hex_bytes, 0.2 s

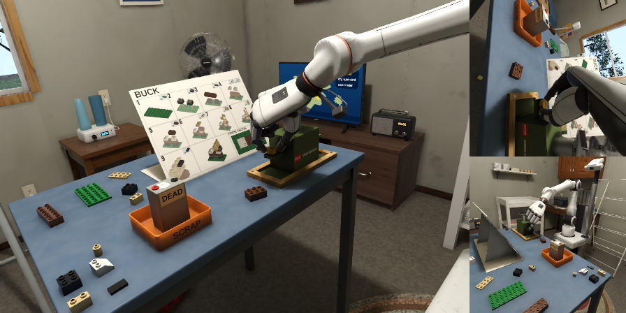R 77 301 797, -1 86 50, -100 0 -1, 10, tips 21 45 177, 23 90 179, 8 62 105, -14 57 93, -31 56 85. Base. Camera 398, -3 37 93, 100 9 0

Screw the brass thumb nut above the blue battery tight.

80E8058088A3803914FFF81389F7C882173C7C67F97FD7C88028057D08008077D4800800800
